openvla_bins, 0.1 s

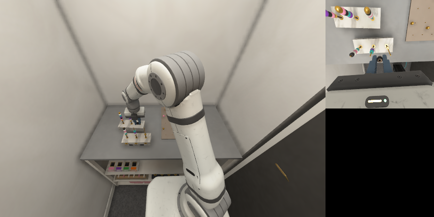R -163 92 707, 0 72 70, 100 -4 4, 15. Base. Camera 1617, 0 -72 -69

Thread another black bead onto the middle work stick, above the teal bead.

122 130 129 128 128 128 32 128 128 128
